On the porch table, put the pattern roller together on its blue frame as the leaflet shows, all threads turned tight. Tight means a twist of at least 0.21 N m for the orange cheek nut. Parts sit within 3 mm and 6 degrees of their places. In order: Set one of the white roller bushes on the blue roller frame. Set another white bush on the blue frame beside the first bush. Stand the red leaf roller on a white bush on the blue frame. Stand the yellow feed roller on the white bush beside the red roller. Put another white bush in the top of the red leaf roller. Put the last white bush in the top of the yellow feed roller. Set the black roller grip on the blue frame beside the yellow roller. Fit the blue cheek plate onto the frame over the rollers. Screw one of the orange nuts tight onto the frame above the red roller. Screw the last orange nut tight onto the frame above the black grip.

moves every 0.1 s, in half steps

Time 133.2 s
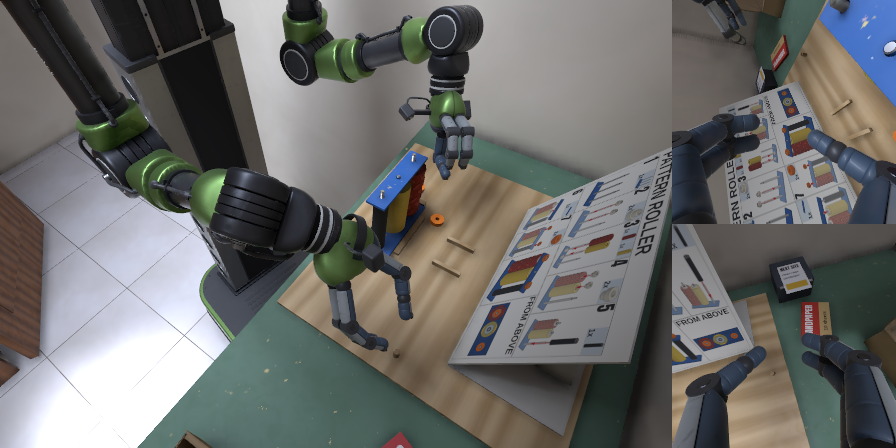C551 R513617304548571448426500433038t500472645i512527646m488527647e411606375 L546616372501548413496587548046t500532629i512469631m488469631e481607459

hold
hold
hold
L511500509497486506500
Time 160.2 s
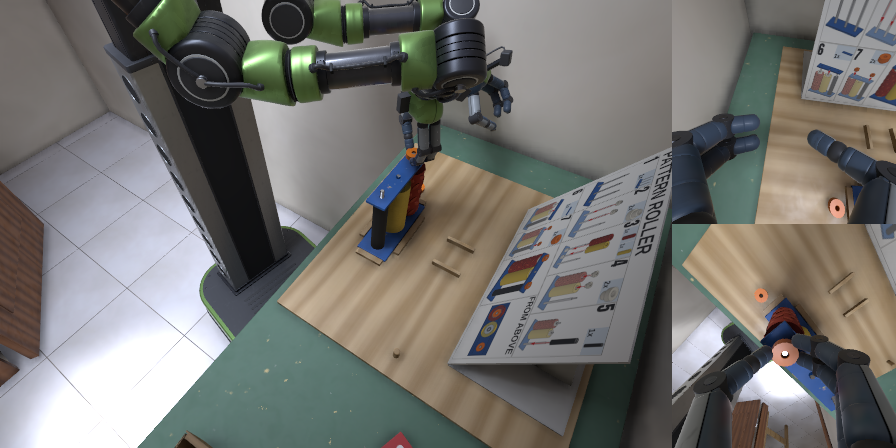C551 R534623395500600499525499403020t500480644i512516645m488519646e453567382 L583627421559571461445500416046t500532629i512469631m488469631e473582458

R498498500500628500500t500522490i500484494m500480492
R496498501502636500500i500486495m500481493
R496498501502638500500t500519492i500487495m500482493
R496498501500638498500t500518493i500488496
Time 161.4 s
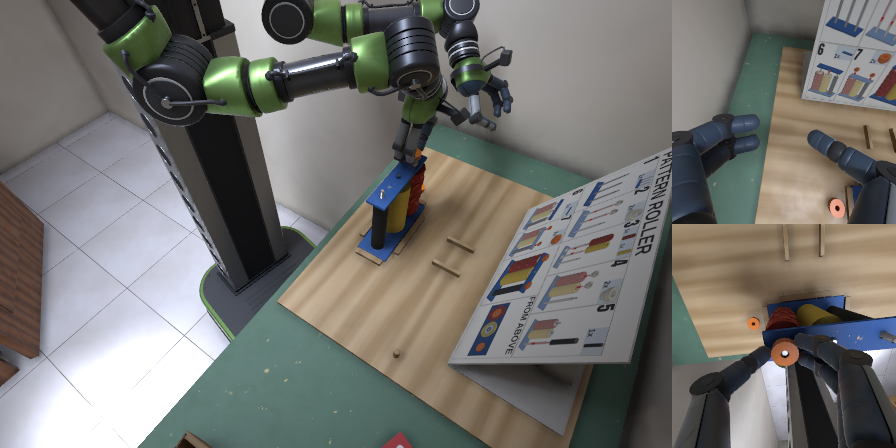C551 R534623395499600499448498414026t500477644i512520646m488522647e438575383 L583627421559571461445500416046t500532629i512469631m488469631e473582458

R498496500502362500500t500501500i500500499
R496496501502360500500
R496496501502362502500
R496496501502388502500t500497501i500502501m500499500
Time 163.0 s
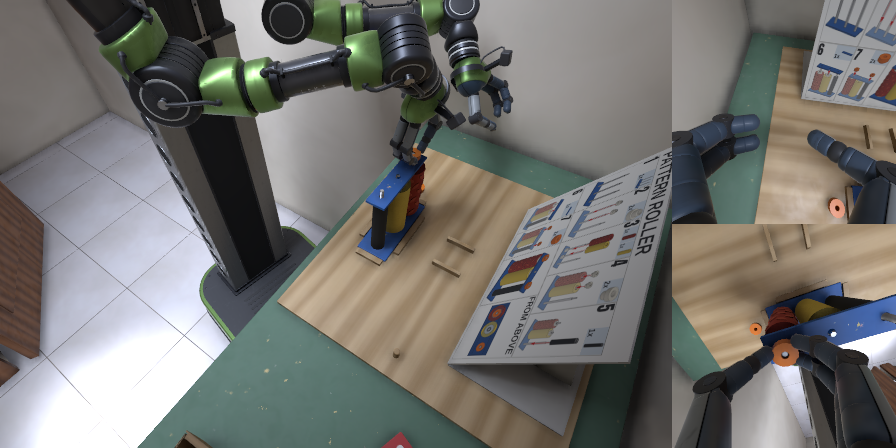C551 R534623395498600500419498441019t500481643i512515645m488519646e436576384 L583627421559571461445500416046t500532629i512469631m488469631e473582458

R498496502499572496500t500501500i500499500m500499500
R498498502499508496500t500499500i500501500m500501500
R498498502500442498500t500498500i500502500m500502500
R498500502500396500500
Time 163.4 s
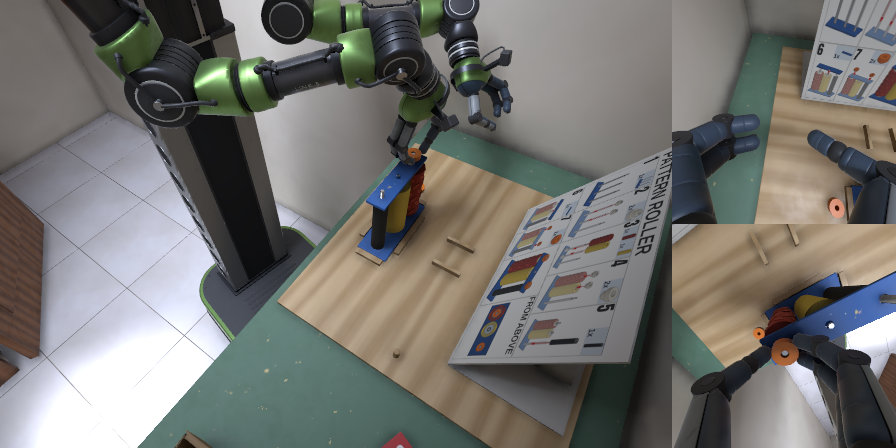C551 R534623395499600499420499440024t500478644i512519646m488521646e433577385 L582627421559571461445500416046t500532629i512469631m488469631e473582458

R498498502502372500500t500499499
R498498502502364500500i500500499
R498496500502362500500
R496496501502362500500
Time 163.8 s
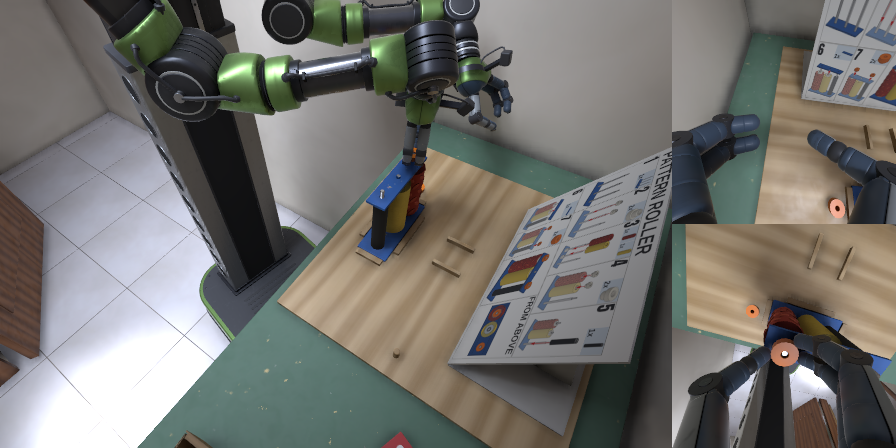C551 R534623395500600499487499401026t500477643i512519645m488521646e444572382 L583627421559571461445500416046t500532629i512469631m488469631e473582458

R496496501502362500500t500502500
R496496502502386502500t500496502i500503501
R496496502502432502500t500507499i500495499m500491498
R496498501t500518494i500486496m500483494
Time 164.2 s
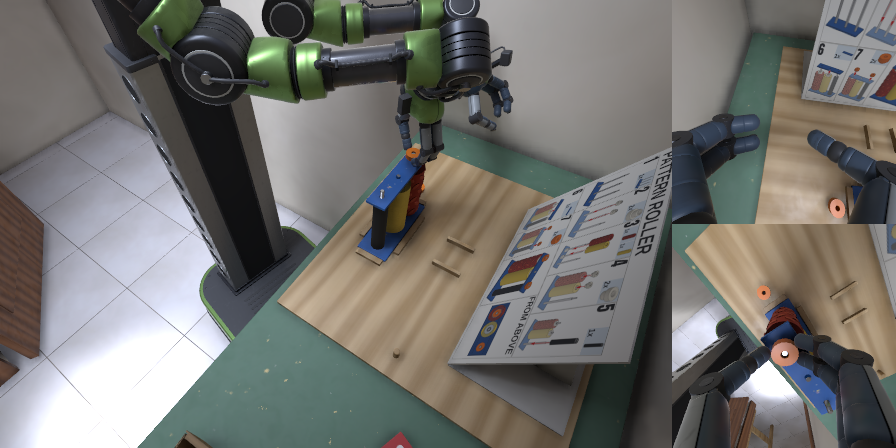C551 R534623395500600500545500411023t500479644i512518645m488520646e455566382 L583627421559571461445500416046t500532629i512469631m488469631e473582458

Rt500527488i500479492m500477491
Rt500521491i500483494m500480492
Rt500517494i500487496m500483494
Rt500518493i500486495m500482493
Rt500520492i500485495m500480493
R496498501500508500500t500522491i500483494m500479492
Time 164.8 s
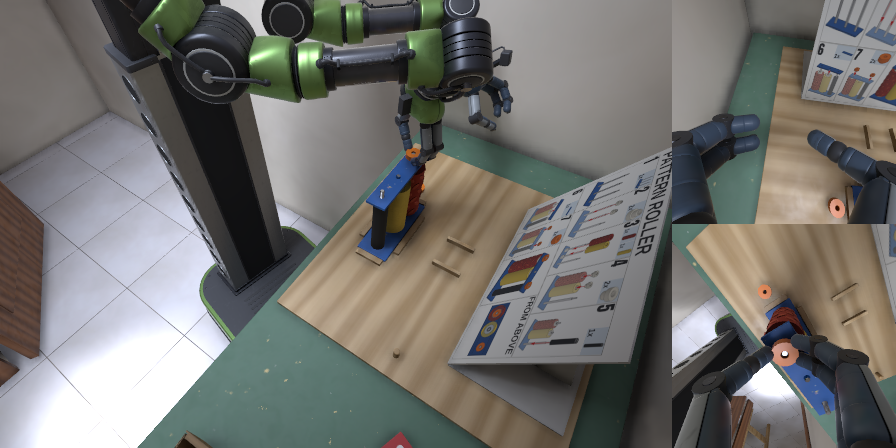C551 R534623395500600500546500411019t500480643i512516645m488518646e455565382 L583627421559571461445500416046t500532629i512469631m488469631e473582458

R496498501500544500500t500521491i500484494
R498498498500588500500t500518493i500486495m500482493
R498498498500620500500t500515495i500489496m500484495
R498498500500634500500m500484494
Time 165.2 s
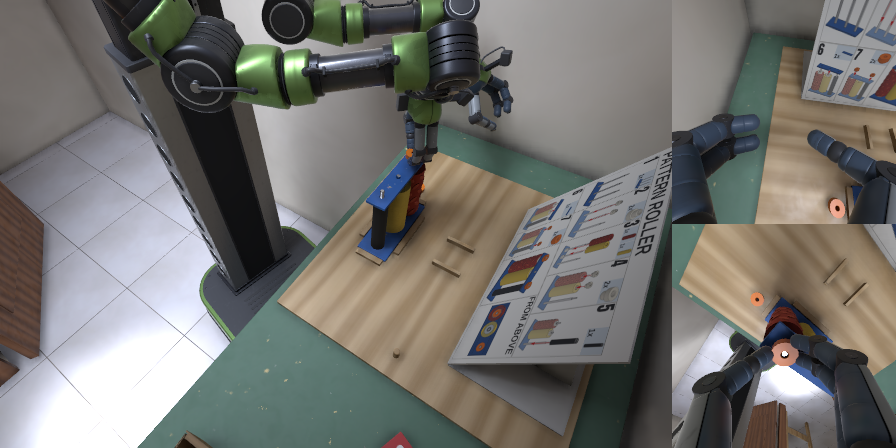C551 R534623395500600499507499400019t500480644i512515645m488518646e449569382 L583627421559571461445500416046t500532629i512469631m488469631e473582458

R496498501502638498500t500517493i500488495m500483493
R498498500502638498500t500518493
R498498500500638498500t500517493
R498498502499630496500t500513496i500491497m500488496
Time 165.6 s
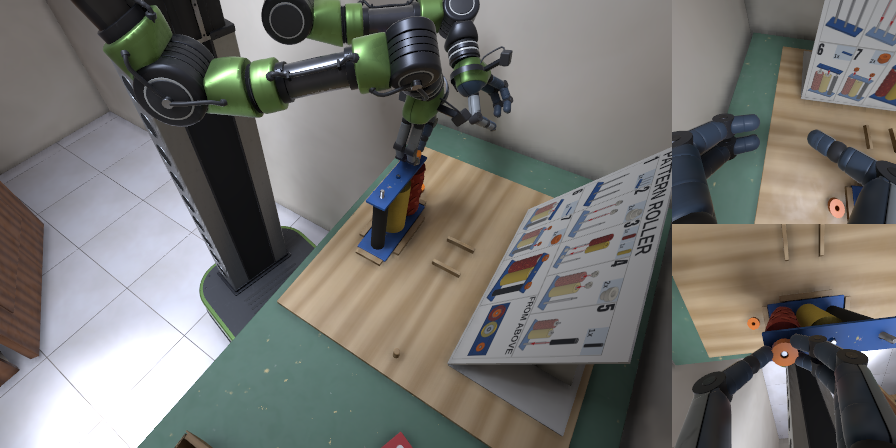C551 R534623395498600500432498427019t500480644i512515645m488518646e437575384 L583627421559571461445500416046t500532629i512469631m488469631e473582458

R498498502499592496500t500504499i500497499m500496499
R499498504499542496500t500499500i500501500m500501500
R498498502500472498500t500498500i500501500m500502500
R498500502500416498500t500497500i500502500m500502500
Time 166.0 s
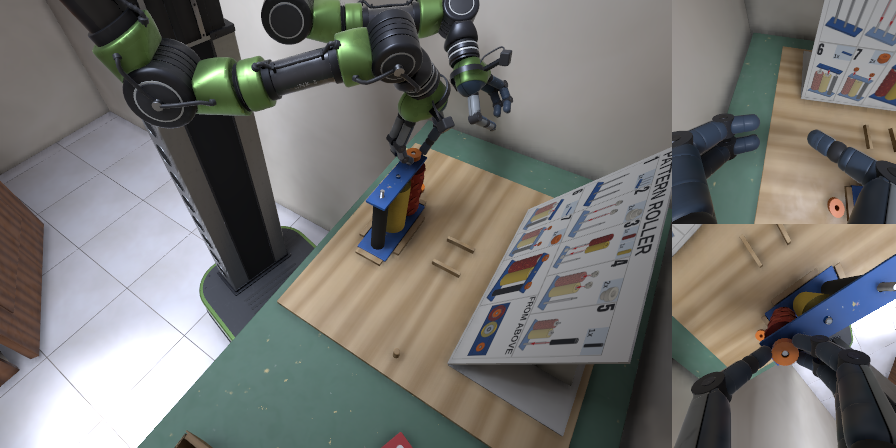C551 R534623395499600500412499453023t500478644i512518646m488520647e433577385 L582627421559571461445500416046t500532629i512469631m488469631e473582458

R498500502500380500500
R498498502502366500500
R498496502502362500500t500501500
R498496500502360500500t500502500
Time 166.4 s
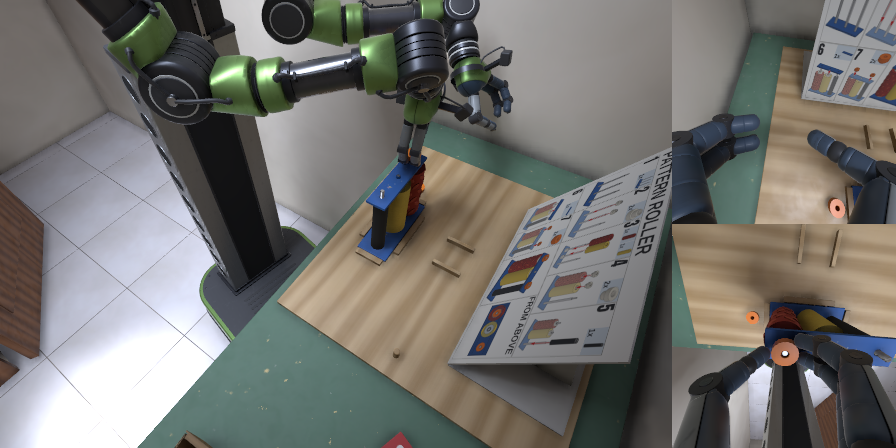C551 R534623395500600499467499406027t500476644i512519646m488521647e442573383 L583627421559571461445500416046t500532629i512469631m488469631e473582458

R496496501502360500500
R496496501502370502500t500501502i500498501m500496500
R496496501502410502500t500502500i500498500m500496499
R496496501502454502500t500514495i500489497m500487496
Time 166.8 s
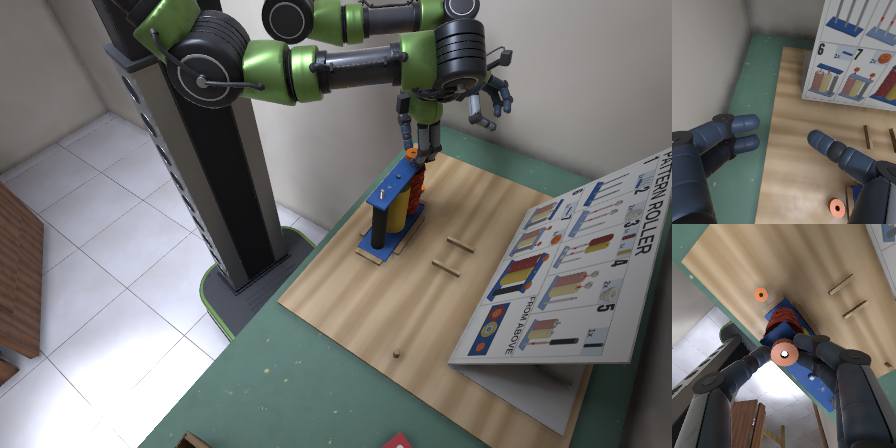C551 R534623395501600500540499409024t500478645i512519646m488520647e454566382 L583627421559571461445500416046t500532629i512469631m488469631e473582458

Rt500524489i500482492m500481492
R496498501500506500500t500522490i500483493
R498498500500546500500t500517493i500487495m500484494
R498496500500590500500t500513496i500490497m500487496
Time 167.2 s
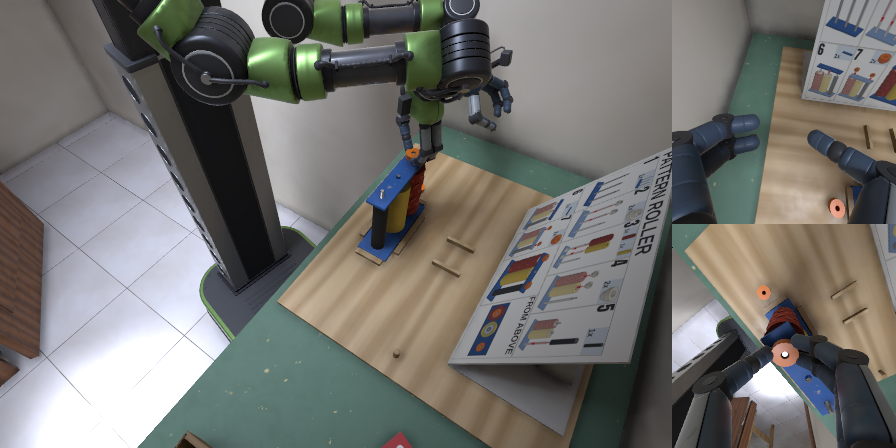C551 R534624395500600500539500408019t500480644i512516645m488518646e454566382 L583627421559571461445500416046t500532629i512469631m488469631e473582458

R498496500500620500500i500491497
R498496500500632500500t500513496
R498498500500636500500
R498498500500636498500t500515494i500489496m500486495
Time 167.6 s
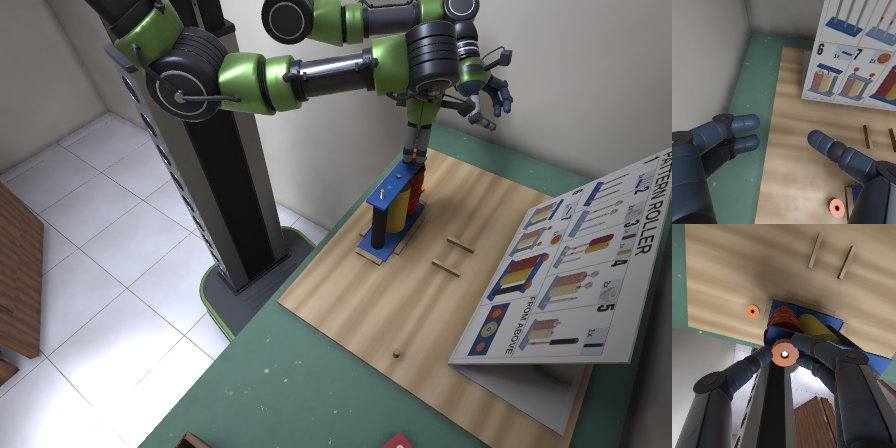C551 R534623395499600499466499406020t500480644i512516645m488518646e442573382 L582627421559571461445500416046t500532629i512469631m488469631e473582458

R498498500500636498500t500516494i500488496m500485495
R498496500499630496500t500513495i500491497m500488496
R498496502499592496500t500504499i500497499m500496499
R498496502499542496500t500499500i500501500m500501500
